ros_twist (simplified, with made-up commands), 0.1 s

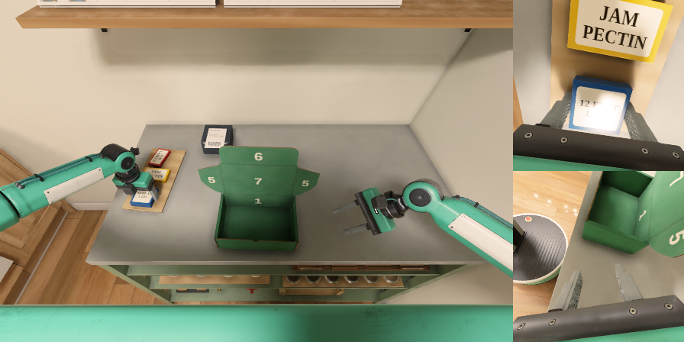R 426 -245 986, 6 65 -76, 89 32 34, 50. L 581 408 873, 0 0 -100, -11 -99 0, 74. Base. Head 0 52. Camera 130 0 1592, 62 0 -79, 0 -100 0

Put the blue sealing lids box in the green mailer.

right_twist: {linear: {x: 0.000, y: 0.000, z: 0.000}, angular: {x: 0.00, y: 0.00, z: 0.00}}
right_gripper: {position: 0.050}
left_twist: {linear: {x: -0.023, y: -0.017, z: 0.175}, angular: {x: 0.00, y: 0.00, z: 0.00}}
left_gripper: {position: 0.071}
cmd_vel: {linear: {x: 0.000, y: 0.000}, angular: {z: 0.00}}
head: {pan: 0.00, tilt: 0.00}
